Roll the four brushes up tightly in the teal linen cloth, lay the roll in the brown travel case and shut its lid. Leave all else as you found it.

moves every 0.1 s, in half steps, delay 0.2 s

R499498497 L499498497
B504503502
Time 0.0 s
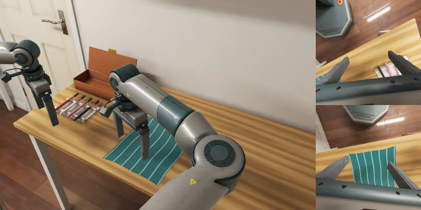C538 R479662399500600500435500576128e531605332 L393662441500600500435500576128e309595433

B515511508
B527521515
B534526518
B532525517
B522517511
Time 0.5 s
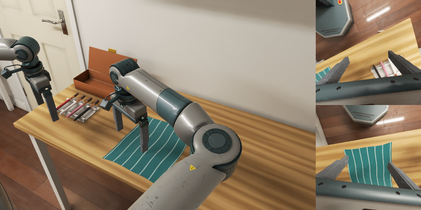C538 R478662413500600500432500573128e531605348 L391663452500600500432500573128e307595441

hold
hold
hold
hold
hold
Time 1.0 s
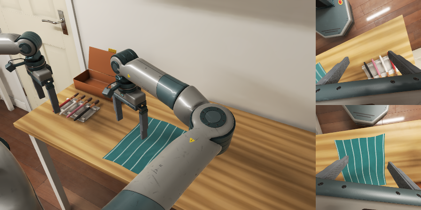C538 R477661420500600500431500572128e532604357 L389662457500600500431500572128e305594446

hold
hold
hold
hold
hold
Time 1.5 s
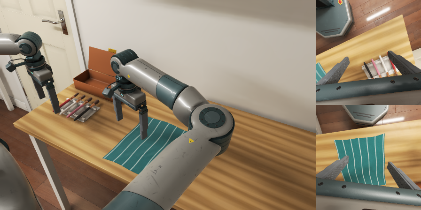C538 R477662421500600500430500572128e532605358 L389663459500600500431500572128e305595446

hold
R519502481500514500491 L521506516500494500481e527458505
R539504462500528500482 L544512536500486500460e556426515
R557506447500538500500 L570520555502478501466e593398526
R563508443500542500490 L587526566502476501463e612412536
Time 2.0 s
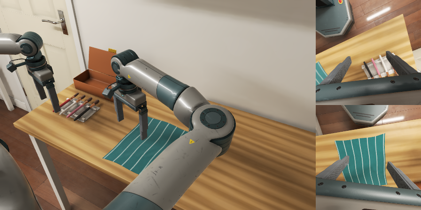C538 R479662419500600500436500576110e534605355 L391664461500600499428500570088e309589447

R563508443500542500500 L596530575501474498500e625432543
R560508444500544500490 L596532578501472498480
R561508442500544500500 L588530573502474496500
R562508441500544500491 L577524560502478496500
R562508441500544500500 L551514539502484496500
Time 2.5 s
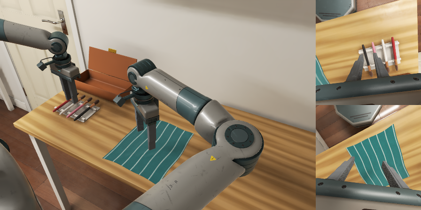C538 R493664407500600500463500593090e545606341 L411670477499600499416499554032e335573455

R562508441500544500490
R562508441500544500500
R562508441500544500491
R564508441500546500500
R564508441500546500490
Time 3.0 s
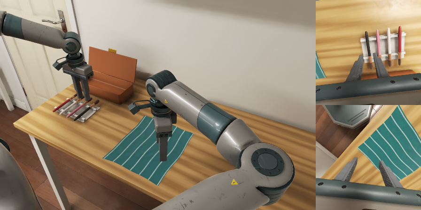C538 R507666395500600501496499600062e554607325 L417672482500600500413500548032e342573458

R565508444500544500500e525502425
R563508443500544500491
R563508443500544500500 L499498497
R561508442500544500493
R557508447500540500500
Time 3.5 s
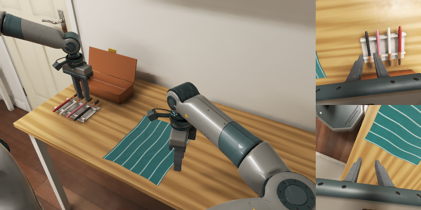C538 R521669383500600501530499595043e560608308 L417672482500600500413500549032e342573458

R550506454498534499500
R533504468498522499500
R516502484500512500500
R503500495500504500500
hold
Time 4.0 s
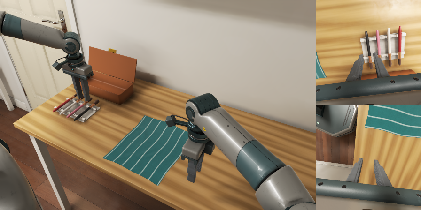C538 R530670375500600500551500586036e563610296 L417672482500600500413500548032e342573458

hold
R499498497
hold
R500496496 L499496497
R500496496 L497494496
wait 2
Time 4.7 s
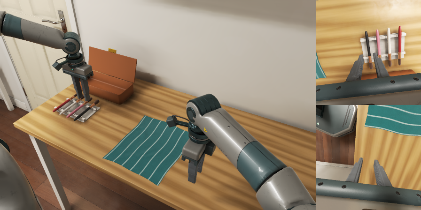C538 R530670375500600500551500586036e563610296 L417672482500600500413500549032e342573458

hold
hold
L500518500
L502540501500502500500
L501560503
L501566503
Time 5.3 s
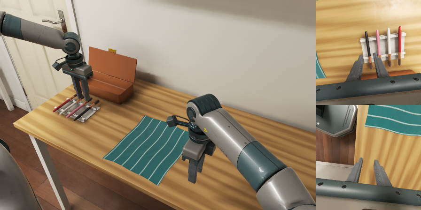C538 R530670374500600500551500586036e563610296 L417675482500600500413500549032e342574458

L499564502
L500558500
L501546498
L501534498
L499518497
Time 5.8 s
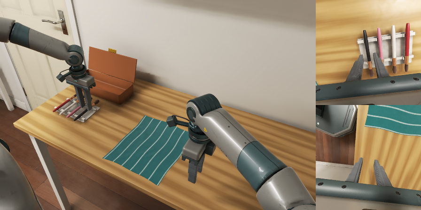C538 R530670375500600500551500586036e563610296 L417689483500600500413500549032e346579462

hold
hold
L499498497500500500468
hold
hold
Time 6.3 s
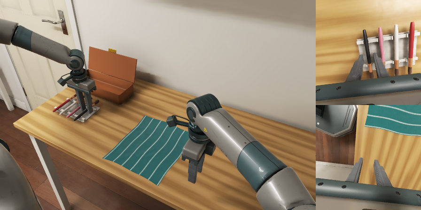C538 R530670374500600500551500586036e563610296 L417691483500600500413500549032e347580463

hold
L499494497
L506470494502504501500
L514446487502508501500
L530436475500518500500
L545446463500526500500
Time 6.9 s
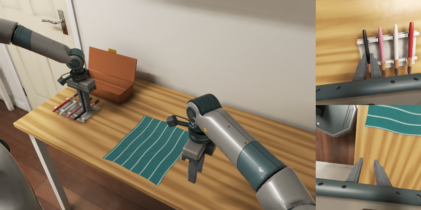C538 R530670375500600500551500586036e563610296 L418687483500600500414500551011e347578462

L557466454500536500500
L565484449500540500500
L568496446500544500500
L570502443498544499500
L572502444498544499500
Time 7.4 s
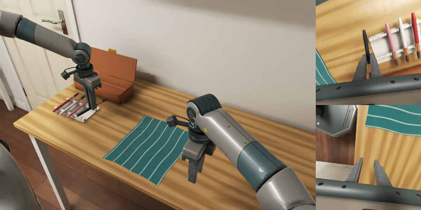C538 R530670374500600500551500586036e563610296 L430681474499600500430499571011e356572461

L572502444498544499500
L572502444500544500500
L571502441501544498500e569514511
L571502441499544497500e565526515
L570504443499544497500e567526511
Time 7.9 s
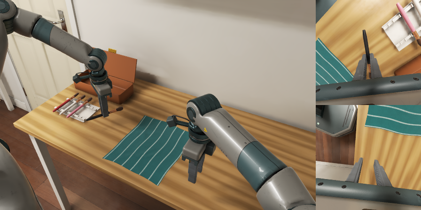C538 R530670374500600500551500586036e563610296 L446681462499600500457499590011e373571462

L571504445498544499500e576516503
L572502444500544500500e582510497
L572502444500544500500
L572502444499544497500e572530503
L571502445499544497500e561562517
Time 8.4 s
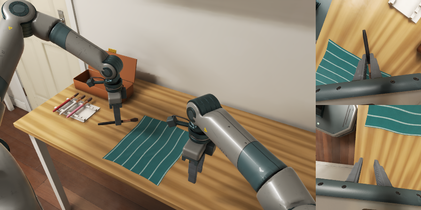C538 R530670374500600500551500586036e563610296 L462682450499600500489500599011e389574463

L569504444499544497500e553598532
L557502454499538497500e543598530
L532500470499524497500e526568519
hold
L500496496
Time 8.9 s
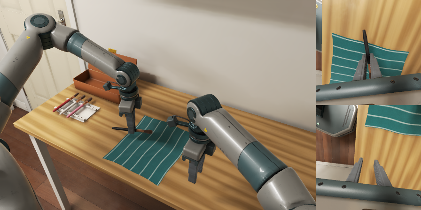C538 R531670374500600500551500586036e563610296 L475683440500600500519500598011e400589467

hold
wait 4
L498500499
hold
hold
R497498501 L497498501
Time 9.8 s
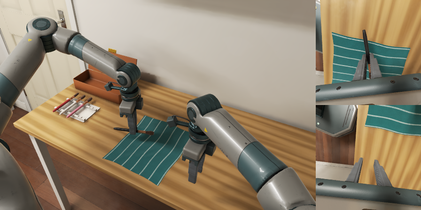C538 R530670374500600500551500586036e563610296 L476683439501600500520500598011e399590467

R494498503 L494498503 B500498499
R491498509 L489498508 B500496498
R487498511 L484498512 B500494498
R484500516500498500500 L481498515 B500493497
R480498521 L476498519500498500500 B500491496
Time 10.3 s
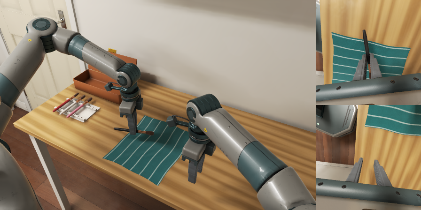C538 R530670374500600500551500586036e563610296 L476683439501600500520500598011e399590467

R477498526 L471498523 B500489495
R475498530500498500500 L468498526500496500500 B500488495
R470498534500496500500e491494545 L464496528 B500487494
R468498537e489492549 L460496531 B500485494
R465498540502496501500 L458498534502496501500 B500484493
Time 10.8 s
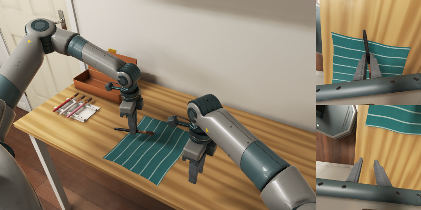C538 R531670374500600500551500586036e566609297 L476683439501600500520500598011e398590465

R465500540502496501500 L457498533e453514511 B500484493
R464500542 L456498535501496503500 B500484493
R463498543501496498500 L455498537500496500500 B500483493
R463498543 L455498537500496500500 B500483493
R464498542500496500500 L456498535 B500484493
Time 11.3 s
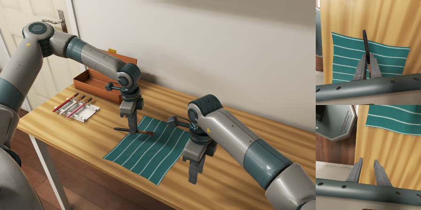C538 R531670374500600500551500586036e568608298 L476683439500600500520500598011e397592461

R465498540 L457496533500498500500 B500484493
R467498539500496500500 L458498534500496500500 B500485493
R468498537 L460498531 B500486494
R470498534 L464498528502496501500e463514505 B500487494
R472498530502498501500 L468498526 B500488495
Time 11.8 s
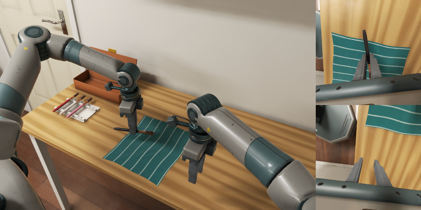C538 R531670374500600500551500586036e570608299 L476683439501600500520500598011e395594456

R478498524 L472498521 B500490496
R481498522502498501500 L476498519500498500500 B500491496
R483498518500498500500 L479498514 B500493497
R486498513 L485498510 B500495498
L490496506 B500497499
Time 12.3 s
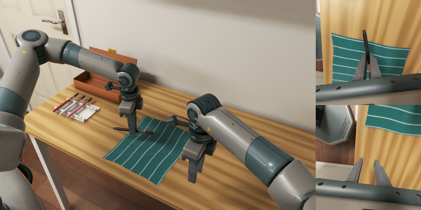C538 R530670374500600500551500586036e570608300 L475683439501600500520500598011e393596453

R496498503
hold
hold
L503498495500502500500
L518502485500510500500e529486497
L534508471500520500500e554472493
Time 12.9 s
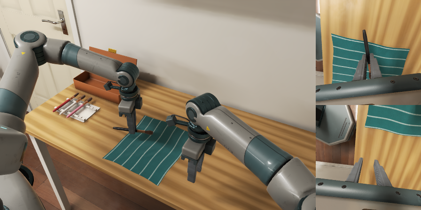C538 R530670375500600500551500586036e570607300 L475683440501600500520500598011e393596453

L549512461502528501500e576456487
L554512456502532501500e587448479
L556512456500532500500e590454476
L554514456500532500500e581470481
L545524463500528500500
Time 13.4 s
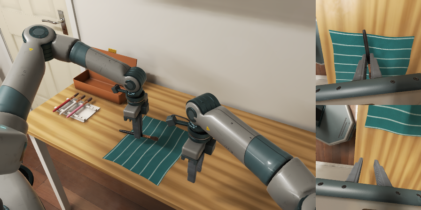C538 R530670375500600500551500586036e570608300 L483686434500600500537500593011e408587449

L534534471501522498500
L519538481
L508532490501506498510
L501520494500502500506
L497504496
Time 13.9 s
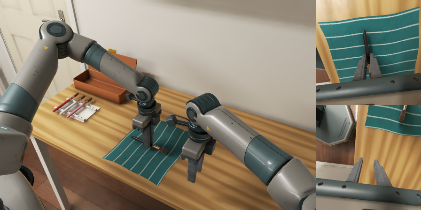C538 R530670375500600500551500586036e570607300 L491692427500600500552500586011e418587448

L495472502
L486444508
L463428525500502500500
L439434542500506500500
L424452552500520500500
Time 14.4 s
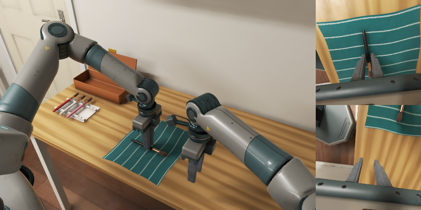C538 R530670375500600500551500586036e570607300 L490689428500600500552500585017e414585448

L423472554500532500509
L425486555500542500500
L424490556502546501503
L419492556502546501500
L419492556502546501500
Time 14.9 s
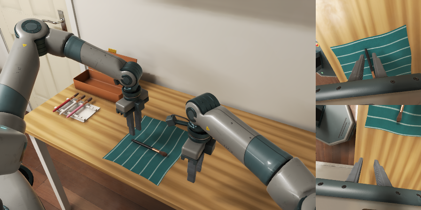C538 R530670375500600500551500586036e570607300 L475681440501600500568500573027e392587450

L419492556501546503500
L421492557502546501500
L419492556502546501500
L419492556500546500503
L418492558499546502500
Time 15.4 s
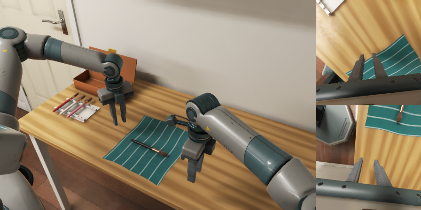C538 R530670375500600500551500586036e570608300 L457679452500600500589500545027e372594449

L420492559501546503500e429548488
L421492557502546501500
L419492556502546501500
L419492556502546501500
L419492556502546501500
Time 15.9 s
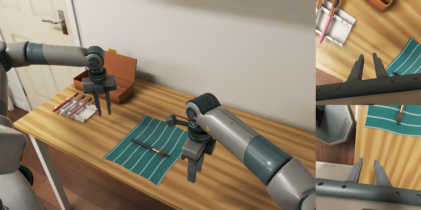C538 R530670375500600500551500586036e570608300 L440678465501600500599500512030e355605445

L421494557502546501500
L421492557502546501503
L419492556501546503500
L419492556501546503500
L423492554502544501500
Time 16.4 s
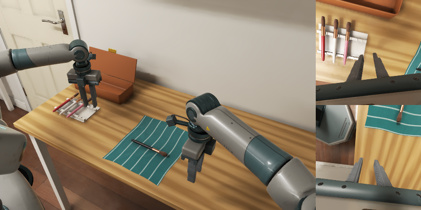C538 R530670375500600500551500586036e570608300 L422677478501600500597499478033e344614441

L430494548500540500500
L453494531502528501500
L476496514
hold
hold
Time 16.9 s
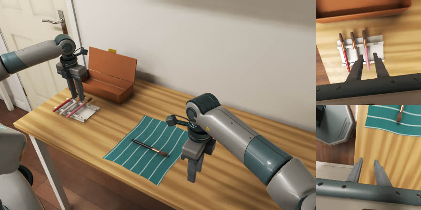C538 R530670375500600500551500586036e570608300 L408676488501600500587499451033e339620439

hold
hold
hold
L500496496
hold
L502496496
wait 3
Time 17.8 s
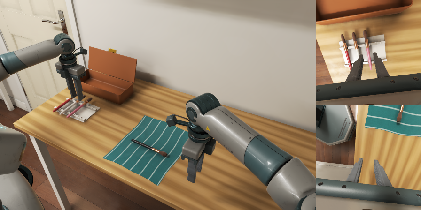C538 R530670375500600500551500586036e570608300 L408676488500600500587500450033e339620439

L497520496
L497544494
L497562494
L496564495
L497554496
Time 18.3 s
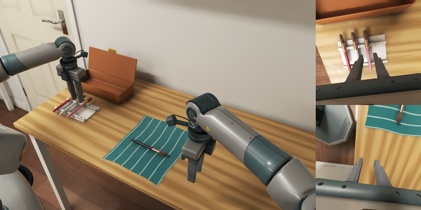C538 R530670375500600500551500586036e570608300 L407682488500600500587500450033e339621438

L497540496
L497522496
L497510496
hold
L499498497500502500468
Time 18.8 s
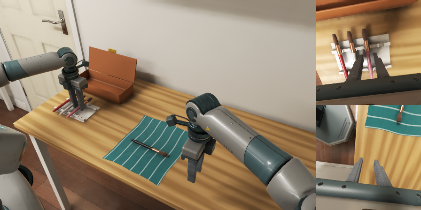C538 R530670375500600500551500586036e570608300 L407691488500600500587500450033e338623438

hold
hold
hold
L502492496500498500500
L508468490500496500500
L519442483500492500500
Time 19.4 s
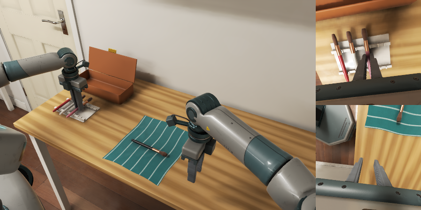C538 R530670375500600500551500586036e570608300 L407691488500600500586500450011e338623438

L536434467500482500500
L553444454500472500500
L567468441500462500500e530460516
L578486433500456500500e537462520
L582498429498454499500e543458521
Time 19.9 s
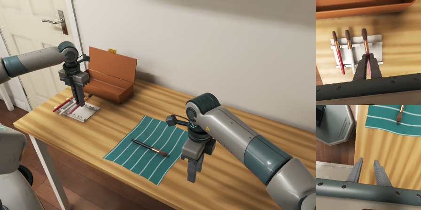C538 R530670375500600500551500586036e570608300 L414681482500600500592501461011e341618440

L586502426499454497500
L586502426499454497500
L584502425501452498500
L586502426500452500500
L586502426498452499500e579448523
